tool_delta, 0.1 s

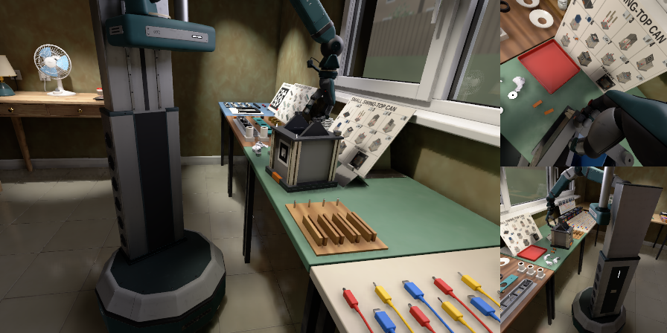R 239 167 983, -58 80 -16, 77 60 21, 30, tips 16 23 124, 23 68 125, 6 68 124. Base. Camera 1095, 2 36 93, 100 -5 0

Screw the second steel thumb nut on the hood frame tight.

R508504503500536548510t500500500i501510501m501510503
